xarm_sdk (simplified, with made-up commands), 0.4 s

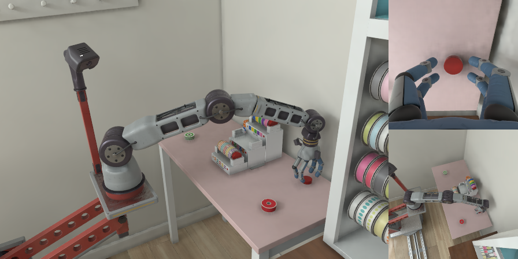R 1004 -307 35, 0 0 -100, 100 -1 0, 60, tips 18 -38 146, 18 38 146, -18 38 146, -18 -38 146. Base. Camera 84 -1174 856, 38 81 -44, 89 -45 -6
arm.set_servo_cartesian([1003.9, -306.7, 35.2, -179.8, 0.1, 89.6])
arm.set_gripper_position(401)
arm.move_thumb(18.3, -37.7, 146.1)
arm.move_index(18.4, 37.8, 146.3)
arm.move_middle(-18.4, 37.9, 146.2)
arm.move_ring(-18.4, -38.2, 146.2)
base.move(0.0, 0.0, 0.0)

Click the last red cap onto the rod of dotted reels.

arm.set_servo_cartesian([1004.3, -306.5, 26.2, -179.8, 0.2, 89.6])
arm.set_gripper_position(376)
arm.move_thumb(18.3, -34.7, 146.1)
arm.move_index(18.4, 34.3, 146.3)
arm.move_middle(-18.4, 34.4, 146.2)
arm.move_ring(-18.4, -34.7, 146.2)
